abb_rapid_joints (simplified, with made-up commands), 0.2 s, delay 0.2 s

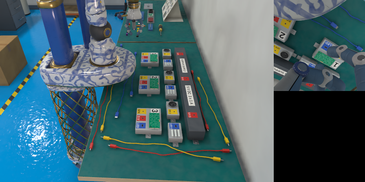R joints -51 -8 2 140 -2 50 -38, 215 193 251, 1 -4 -100, -4 100 -4, 34, tips 0 29 102, 20 12 146, -20 12 146. Torso joints 590. Base. Camera 311 -1061 780, -6 79 -61, 100 6 -2
MoveAbsJ [-50.7,-8.3,2.4,139.7,-2.2,50.1,-37.6], v10, fine, tool0;
g_MoveTo 33.8;
Set_thumb [0.0,28.6,102.2];
Set_index [19.8,11.8,146.3];
Set_middle [-19.8,11.7,146.3];
Set_torso [590.2];
Set_base [0.0,0.0,0.0];

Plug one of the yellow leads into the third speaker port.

MoveAbsJ [-41.1,-4.8,-7.7,142.5,-12.6,44.4,-52.8], v300, fine, tool0;
g_MoveTo 34.0;
Set_thumb [0.0,28.5,101.7];
Set_index [19.9,11.7,146.9];
Set_middle [-19.9,11.7,146.9];
Set_base [0.1,0.1,0.0];
